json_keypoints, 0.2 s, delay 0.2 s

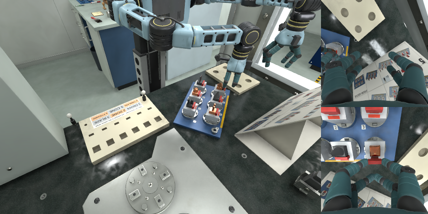R 516 50 104, 0 0 -100, -51 86 0, 25, tips 18 -20 130, 19 22 131, -19 5 126, -19 -6 126. L 600 202 200, 0 0 -100, 66 75 0, 60, tips 19 38 131, 19 -38 131, -19 -38 131, -19 38 131. Base. Camera 819 -531 548, -59 39 -71, 57 82 -2
{"right": {"points": [515.8, 50.3, 224.4, 528.1, 30.6, 104.5, 504.8, 69.5, 104.3], "thumb": [18.5, -19.9, 130.4], "index": [18.6, 21.7, 131.1], "middle": [-18.6, 4.7, 125.8], "ring": [-18.6, -5.9, 125.9]}, "left": {"points": [599.9, 201.3, 319.9, 626.4, 231.8, 200.0, 573.9, 171.6, 199.7], "thumb": [18.6, 37.9, 130.5], "index": [18.6, -38.1, 130.8], "middle": [-18.6, -38.3, 130.9], "ring": [-18.6, 38.1, 130.8]}, "base": [0.0, 0.0, 0.000]}

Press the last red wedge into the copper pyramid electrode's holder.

{"right": {"points": [514.2, 49.3, 222.1, 522.3, 35.8, 102.2, 506.9, 62.1, 102.0], "thumb": [18.5, 1.1, 122.4], "index": [18.6, -13.3, 113.1], "middle": [-18.6, -11.2, 116.5], "ring": [-18.6, 10.1, 116.6]}, "left": {"points": [600.0, 201.2, 319.8, 626.4, 231.5, 200.0, 574.1, 171.8, 199.7], "thumb": [18.6, 38.2, 130.5], "index": [18.6, -38.2, 130.8], "middle": [-18.6, -39.3, 130.9], "ring": [-18.6, 38.3, 130.8]}, "base": [0.0, 0.1, 0.000]}
